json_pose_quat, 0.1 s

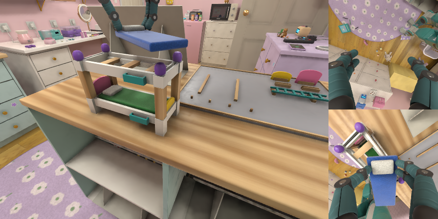R 495 -291 1030, 0 0 -100, -25 -97 0, 53, tips 0 -35 145, 12 35 147, -12 35 147. L 300 389 1097, 0 0 -100, -76 -65 0, 112, tips 0 66 145, 12 -64 147, -12 -64 147. Base. Head -46 35. Camera 170 -63 1057, 57 -59 -57, -72 -70 0
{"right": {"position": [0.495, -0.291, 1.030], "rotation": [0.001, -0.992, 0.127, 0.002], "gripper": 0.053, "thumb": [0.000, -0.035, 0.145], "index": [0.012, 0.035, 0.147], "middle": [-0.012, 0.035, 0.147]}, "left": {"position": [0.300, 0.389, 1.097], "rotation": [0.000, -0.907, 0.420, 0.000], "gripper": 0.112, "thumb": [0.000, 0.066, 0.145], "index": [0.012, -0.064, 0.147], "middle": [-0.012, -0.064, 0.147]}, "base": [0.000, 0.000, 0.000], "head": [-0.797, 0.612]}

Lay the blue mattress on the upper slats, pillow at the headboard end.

{"right": {"position": [0.519, -0.261, 1.030], "rotation": [0.000, -1.000, -0.016, 0.003], "gripper": 0.038, "thumb": [0.000, -0.014, 0.140], "index": [0.012, 0.019, 0.143], "middle": [-0.012, 0.019, 0.143]}, "left": {"gripper": 0.113, "index": [0.012, -0.065, 0.147], "middle": [-0.012, -0.065, 0.147]}}
